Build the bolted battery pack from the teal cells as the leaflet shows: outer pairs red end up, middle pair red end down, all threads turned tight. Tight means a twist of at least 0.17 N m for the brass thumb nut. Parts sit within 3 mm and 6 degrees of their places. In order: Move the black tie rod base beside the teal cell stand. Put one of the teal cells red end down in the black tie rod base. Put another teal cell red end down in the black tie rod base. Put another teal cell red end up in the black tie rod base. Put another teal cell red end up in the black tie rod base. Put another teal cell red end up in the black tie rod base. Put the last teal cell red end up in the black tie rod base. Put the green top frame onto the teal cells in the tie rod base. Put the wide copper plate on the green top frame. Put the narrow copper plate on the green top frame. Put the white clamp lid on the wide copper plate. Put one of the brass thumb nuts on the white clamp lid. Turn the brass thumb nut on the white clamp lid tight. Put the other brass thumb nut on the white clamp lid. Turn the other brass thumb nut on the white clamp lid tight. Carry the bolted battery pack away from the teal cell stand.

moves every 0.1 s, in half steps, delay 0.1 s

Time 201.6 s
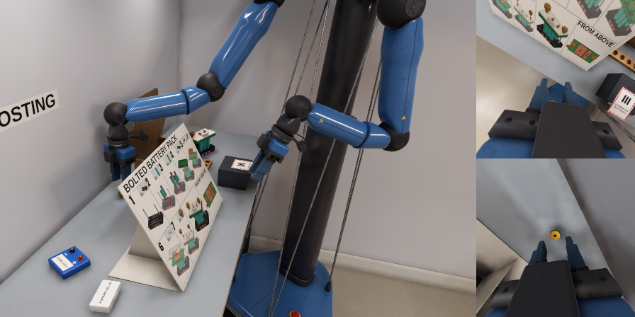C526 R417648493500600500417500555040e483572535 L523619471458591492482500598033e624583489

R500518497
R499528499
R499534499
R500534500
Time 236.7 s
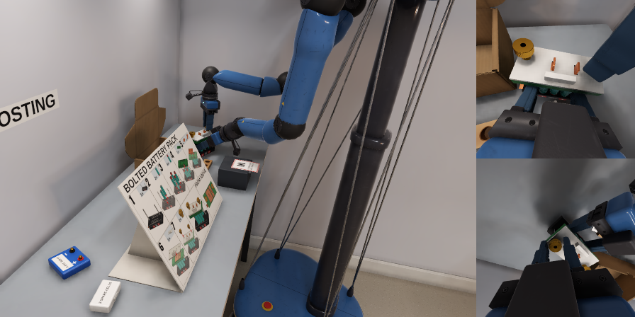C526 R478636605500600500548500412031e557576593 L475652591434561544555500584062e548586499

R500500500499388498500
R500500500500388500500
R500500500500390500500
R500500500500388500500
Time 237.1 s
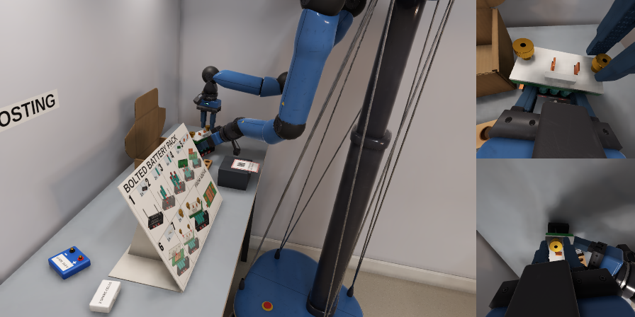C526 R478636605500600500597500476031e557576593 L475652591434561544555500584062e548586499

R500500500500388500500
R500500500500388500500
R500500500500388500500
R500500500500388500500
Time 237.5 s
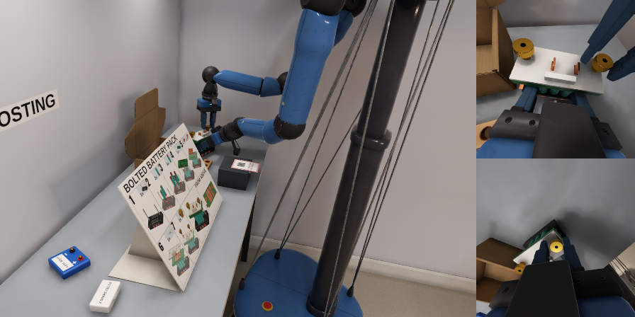C526 R478636605499600500582500557031e557576593 L475652591434561544555500584062e548586499

R501500502500390500500
R500500500500390500500
R500498500500388500500
R500498500500388500500
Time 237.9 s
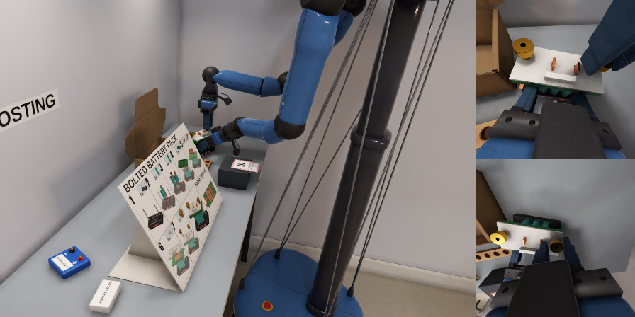C526 R478636605499600500512500599031e558576593 L475652591434561544555500584062e548586499

R500500500500388500500
R500500500500388500500
R500500500500388500500
R500500500500388500500
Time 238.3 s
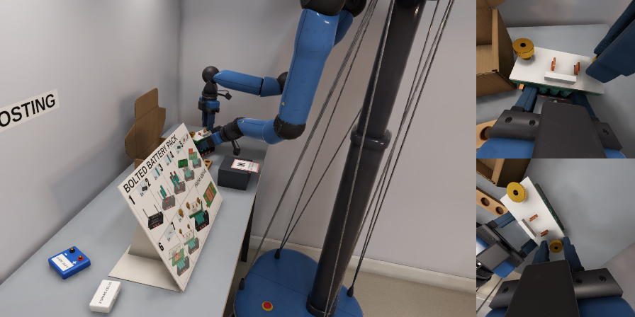C526 R478636605500600500433500574031e557576593 L475652591434561544555500584062e548586499

R500500500500390500500
R500498500500390500500
R500498500500388500500
R500500500501388502500
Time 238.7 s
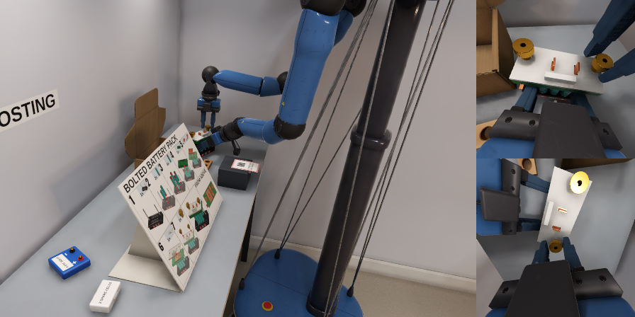C526 R478636605500600499400500500031e557576593 L475652591434561544555500584062e548586499

R500500500501390502500
R502500499500388500500
R500500500500396500500
R500500500500436500500
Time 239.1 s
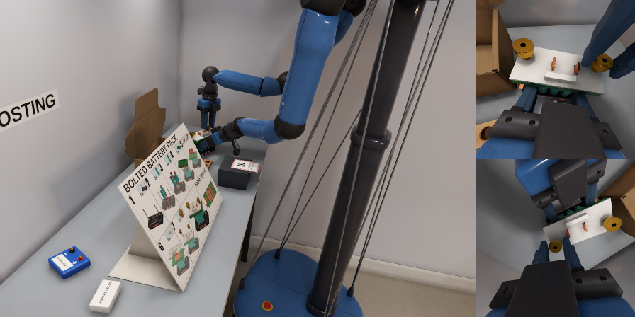C526 R478636605500600500434500425031e557576593 L475652591434561544555500584062e548586499

R500500500500478500500
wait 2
R500498500500500500490
hold
R500500500
hold
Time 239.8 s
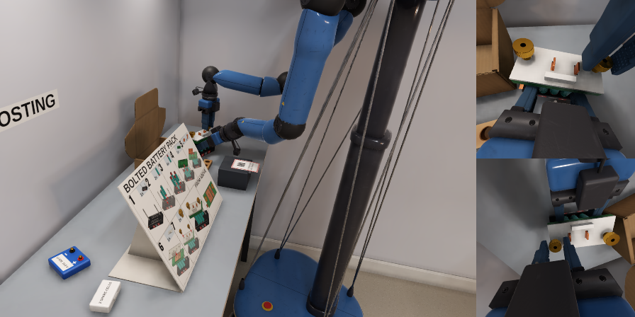C526 R478636605500600500449500414031e557576593 L475652591434561544555500584062e548586499

hold
hold
R499500498500508500500
R499500498500548500500
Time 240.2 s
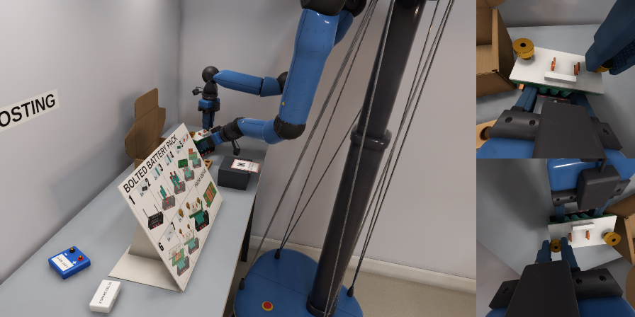C526 R478636605500600500449500414023e557576593 L475652591434561544555500584062e548586499

R499500498500588500500
R499500498498608501500
R499500498500612500500
R499500498500614500500
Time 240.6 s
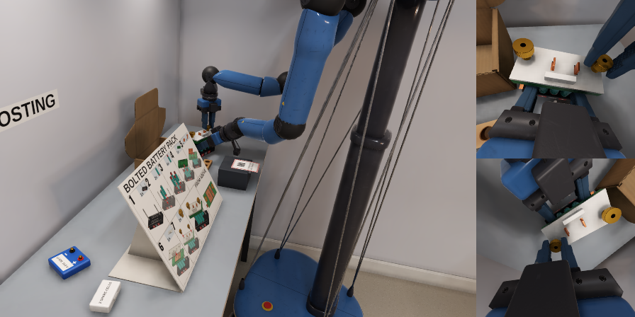C526 R478636605500600500412500453023e557576593 L475652591434561544555500584062e548586499

R499500498500614500500
R499500498500614500500
R499500498500612500500
R499500498500612500500
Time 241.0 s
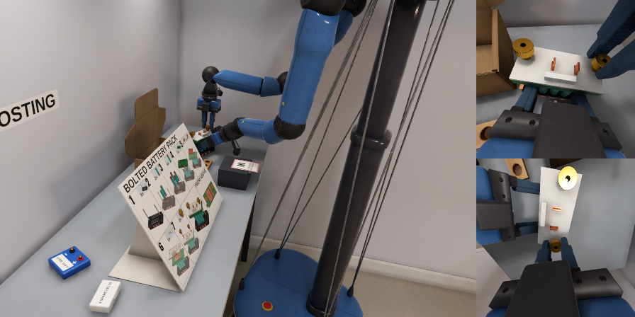C526 R478636605500600500407500536023e557576593 L475652591434561544555500584062e548586499

R499500498500614500500
R499500498500614500500
R499500498500614500500
R499500498500612500500
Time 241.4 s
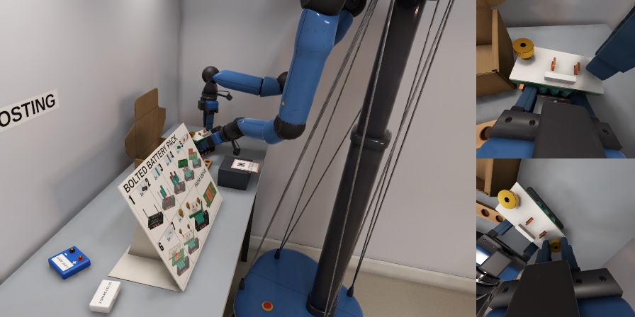C526 R478636605500600500465500594023e557576593 L475652591434561544555500583062e548586499

R499500498500612500500
R499500498500614500500
R499500498501614502500
R499500498501614502500
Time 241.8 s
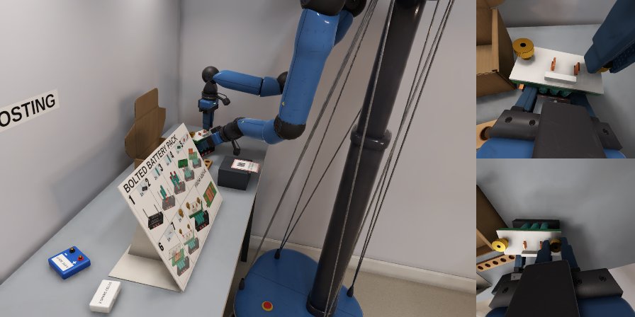C526 R478636605500600500546500589023e557576593 L475652591434561544555500583062e548586499

R499500498498612501500
R499500498498612501500
R499500498500614500500
R499500498500614500500
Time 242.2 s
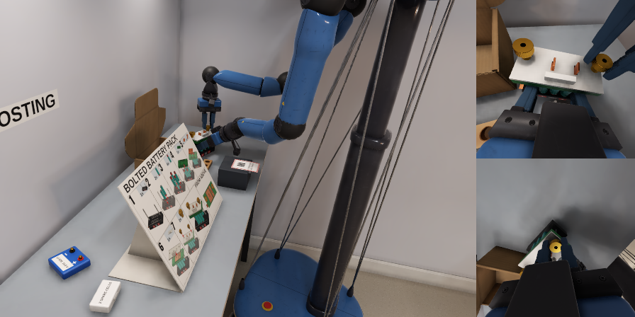C526 R478636605500600500597500524023e557576593 L475652591434561544555500583062e548586499

R499500498500614500500
R499500498500614500500
R499500498500614500500
R499500498500612500497
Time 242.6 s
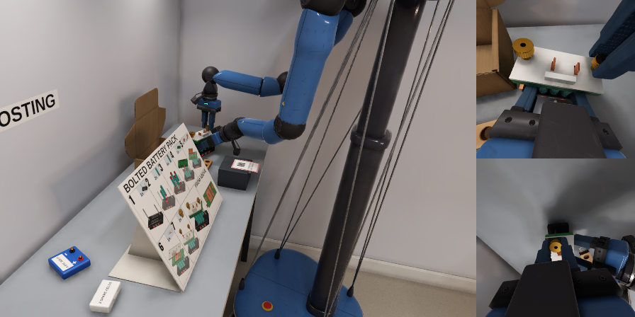C526 R478636605500600500582500443023e557576593 L475652591434561544555500583062e548586499

R499500498501604502500
R500500500501566502500
hold
hold
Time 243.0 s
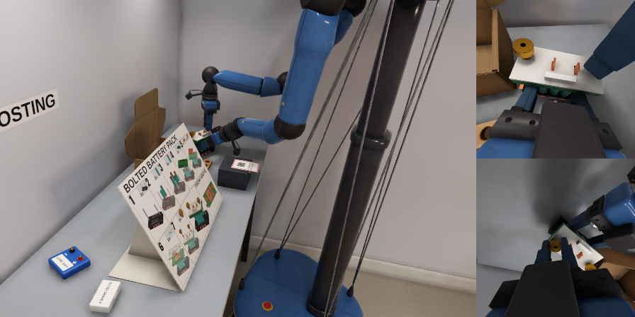C526 R478637605500600501526501404023e557576593 L475652591434561544555500583062e548586499

hold
hold
hold
R502500499500502500510
R502500499500502500508
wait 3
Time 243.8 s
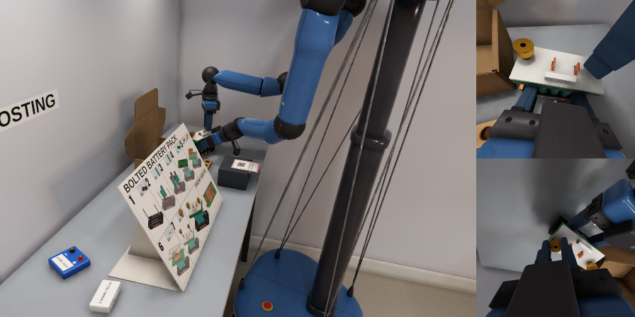C526 R478637605500600501525501403023e557576593 L475652591434561544555500584062e548586499

hold
R500500500500474500500
R498500501500430500500
R498500501500400500500
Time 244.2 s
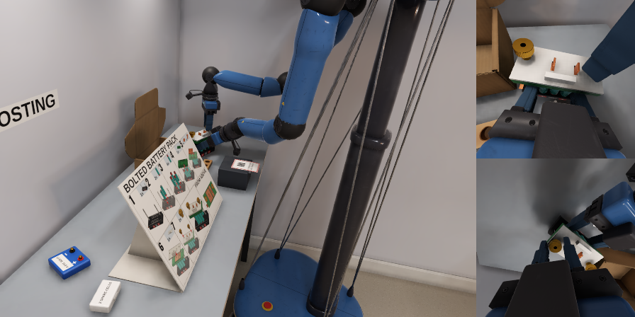C526 R478637605500600501532501405031e558576593 L475652591434561544555500584062e548586499

R500498500499390498500
R502498499499388498500
R500500500498388501500
R500500500498388501500
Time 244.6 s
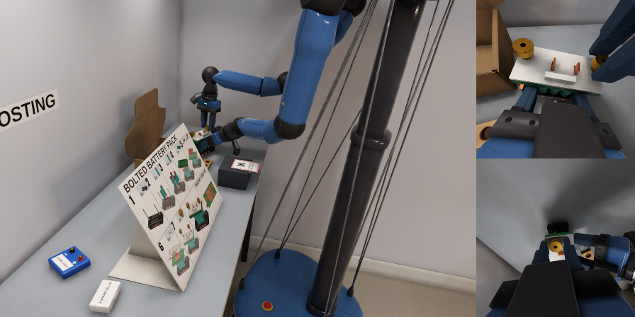C526 R478636605500600500590500457031e557576593 L475652591434561544555500584062e548586499

R500498500500388500500
R500498500500388500500
R500500500500388500500
R500500500500390500500
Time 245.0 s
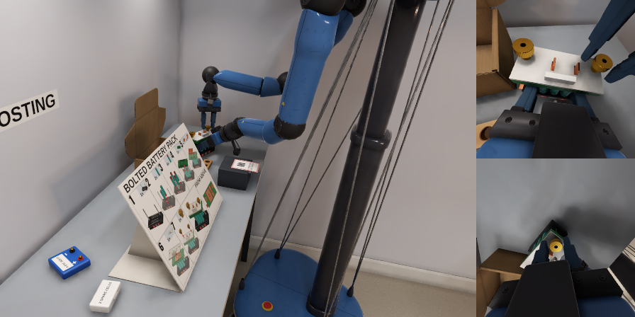C526 R478636605500600500592500539031e557576593 L475652591434561544555500584062e548586499

R500500500500390500500
R500500500500388500500
R500500500500388500500
R500498500500388500500
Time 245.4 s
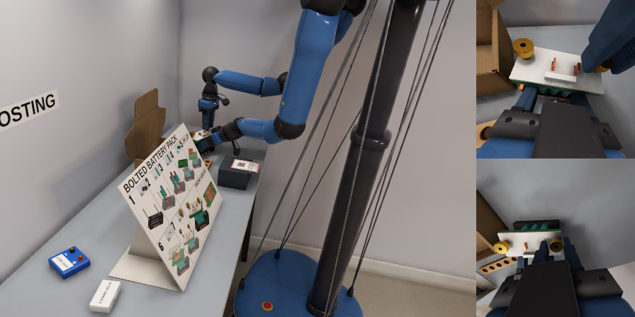C526 R478637605500600500532500595031e557576593 L475652591434561544555500584062e548586499

R500498500500388500500
R500500500500390500500
R500500500500390500500
R500500500500388500500
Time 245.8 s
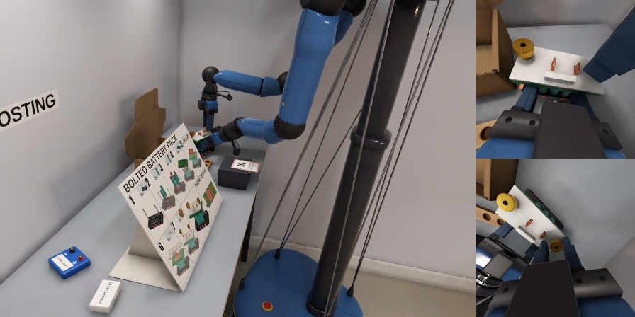C526 R478636605500600500451500587031e557576593 L475652591434561544555500584062e548586499

R500498500500388500500
R500498500500388500500
R500500500500388500500
R500500500500388500500
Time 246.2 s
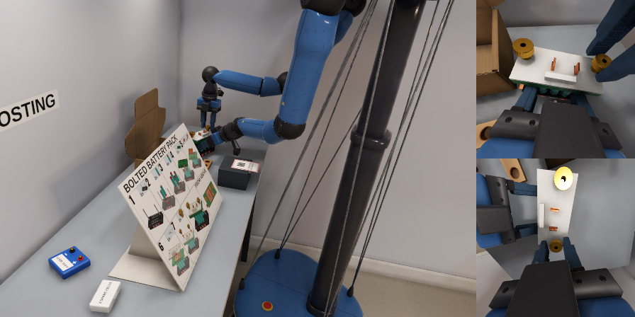C526 R478636605500600500402500520031e557576593 L475652591434561544555500584062e548586499

R500500500500390500500
R500498500498390501500
R500500500498388501500
R500500500500414500500
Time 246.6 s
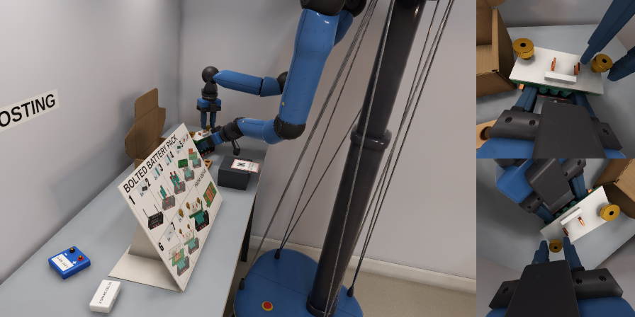C526 R478636605500600500420500440031e557576593 L475652591434561544555500584062e548586499

R500500500500458500500
hold
hold
R500500500500502500486
